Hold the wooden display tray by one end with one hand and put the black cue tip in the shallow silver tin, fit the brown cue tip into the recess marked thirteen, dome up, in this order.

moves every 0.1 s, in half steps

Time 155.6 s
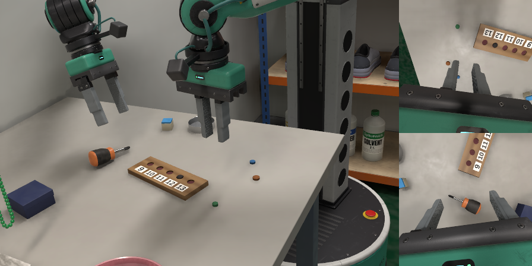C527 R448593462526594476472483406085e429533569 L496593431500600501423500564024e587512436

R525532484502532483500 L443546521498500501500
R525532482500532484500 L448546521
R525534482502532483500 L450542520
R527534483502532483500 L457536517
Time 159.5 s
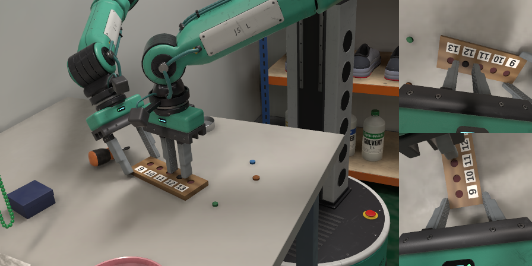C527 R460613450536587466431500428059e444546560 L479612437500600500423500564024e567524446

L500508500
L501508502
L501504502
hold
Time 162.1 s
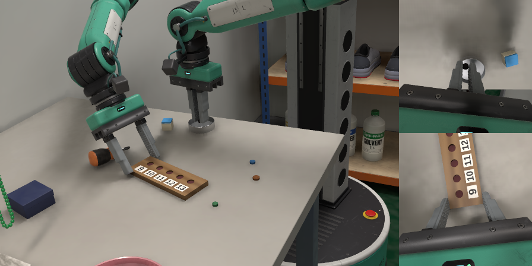C527 R460613450536587466431500428059e444546560 L490609488500600500423501564011e570527447

L500498543
L502498521
hold
hold
hold
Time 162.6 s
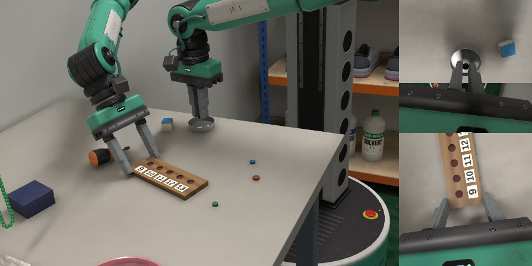C527 R460613450536587466431500428059e444545560 L490609492501600500423501564011e568528448

L501510502
L501522502
L502526504
L501518502
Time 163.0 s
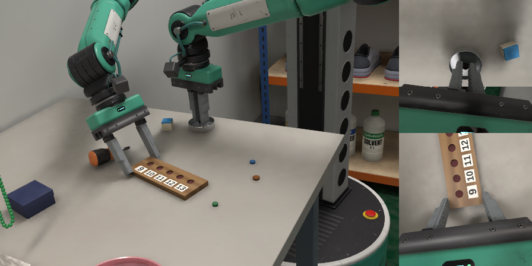C527 R460613450536587466431500428059e444545560 L490613492501600500423501564011e568530449

L501510502
L501504502499500503510
L501500502
L503498501500500500500
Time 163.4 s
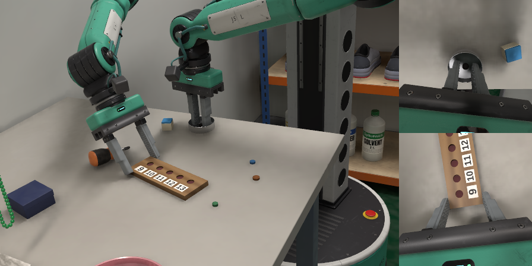C527 R460613450536587466431500428059e444545560 L490615492500600500423500564021e568531450

hold
hold
hold
L501484502
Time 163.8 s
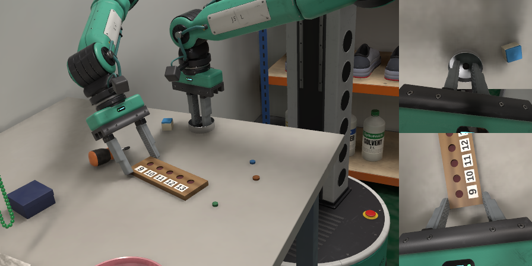C527 R460613450536587466431500428059e444545560 L490614492500600500423500564021e568531450

L502472499500500500503
L508468485502500499500
L516474466504500495500e517478482
L528484442506500494500e532476476
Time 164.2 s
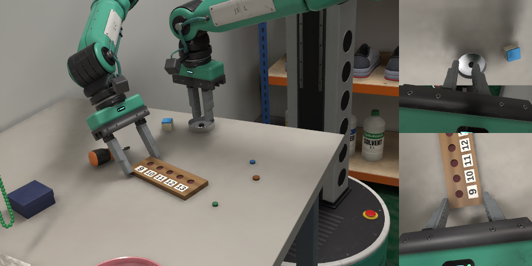C527 R460613450536587466431500428059e444546560 L492609487502600502423500564024e570528447

L536494424508500494500e543478475
L541498412508500494500
L543498411508500494500
L543498411510500493500
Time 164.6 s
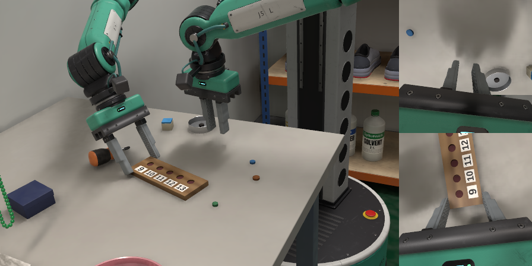C527 R460613450536587466431500428059e444546560 L500608469506599508423500564024e580524442

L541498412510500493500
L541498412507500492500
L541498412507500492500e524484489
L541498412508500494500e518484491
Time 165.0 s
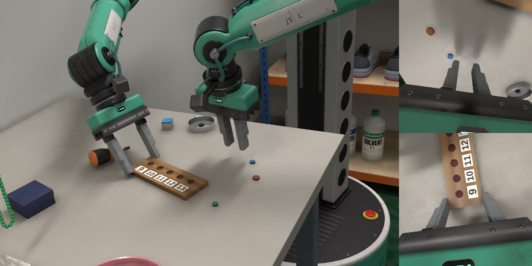C527 R460613450536587466431500428059e444546560 L508608450512598514423500564024e588521439

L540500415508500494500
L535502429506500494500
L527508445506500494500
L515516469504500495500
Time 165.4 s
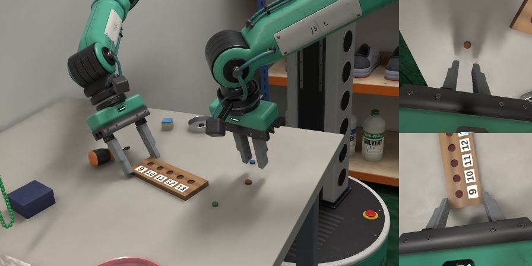C527 R460613450536587466431500428059e444546560 L515610435516597520423499564024e591520438

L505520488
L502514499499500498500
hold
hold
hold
